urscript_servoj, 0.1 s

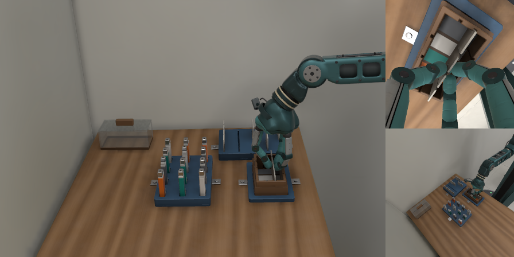R joints -35 -12 97 11 -43 164, 315 184 56, 2 4 -100, -70 -71 -4, 8, tips 0 -14 153, 10 6 152, -10 6 151. Torso joints 831. Base. Camera -398 1017 686, 69 -57 -44, -66 -75 -6
servoj([-0.6086, -0.2129, 1.6853, 0.1922, -0.7505, 2.8681])
rq_move(242)
set_thumb([0.000, -0.014, 0.153])
set_index([0.010, 0.006, 0.152])
set_middle([-0.010, 0.006, 0.151])
set_torso([0.831])
set_base([0.000, 0.000, 0.0000])

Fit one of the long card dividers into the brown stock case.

servoj([-0.6086, -0.2133, 1.6890, 0.1916, -0.7535, 2.8688])
rq_move(236)
set_thumb([0.000, -0.014, 0.152])
set_index([0.012, 0.007, 0.152])
set_middle([-0.012, 0.007, 0.152])
set_base([0.000, 0.000, 0.0003])
